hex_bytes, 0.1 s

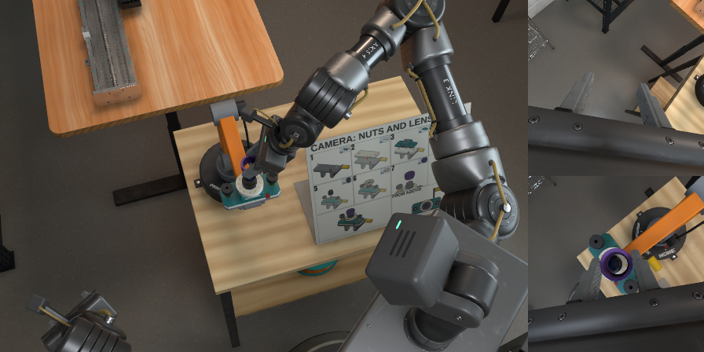R -27 989 579, -49 87 8, 16 0 99, 40. L -340 951 252, -47 77 44, 69 0 73, 60. Base. Camera 1308, 0 87 48, 100 0 0

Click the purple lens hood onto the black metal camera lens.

7E97E082C7F77FC81AFD580080080080080080074F800800800
